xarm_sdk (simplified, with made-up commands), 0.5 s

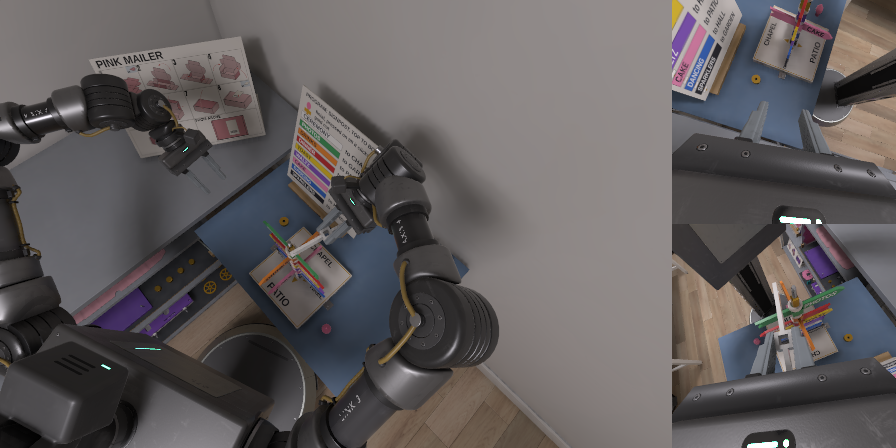R 485 -143 317, -58 41 -71, 57 82 1, 22. L 518 190 244, -15 -55 -82, -97 25 1, 44. Base. Camera 264 -250 961, 36 14 -92, 40 -91 2
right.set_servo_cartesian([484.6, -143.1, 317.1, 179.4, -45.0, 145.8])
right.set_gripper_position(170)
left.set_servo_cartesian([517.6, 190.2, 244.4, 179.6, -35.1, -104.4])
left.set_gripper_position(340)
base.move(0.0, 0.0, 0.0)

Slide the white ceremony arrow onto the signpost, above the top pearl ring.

right.set_servo_cartesian([468.7, -115.1, 339.1, 179.5, -44.9, 157.7])
right.set_gripper_position(0)
left.set_servo_cartesian([517.5, 190.2, 244.4, 179.6, -35.1, -104.4])
